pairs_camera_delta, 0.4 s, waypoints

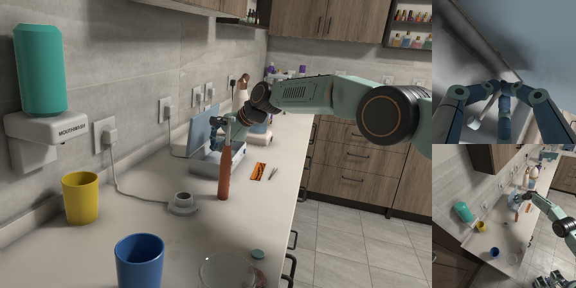R -2 0 1009, -57 48 67, 19 -71 68, 6, tips 0 -14 146, 4 2 145, -12 8 146. Camera 1240, 7 -94 -33

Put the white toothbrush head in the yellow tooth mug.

position x=+2 y=-20 z=-7 rotation rx=+0.0 ry=+0.0 rz=-0.1 grip=-3 thumb thumb_x=+0 thumb_y=+2 thumb_z=-1 index index_x=+0 index_y=+0 index_z=-1 middle middle_x=+2 middle_y=-2 middle_z=-1
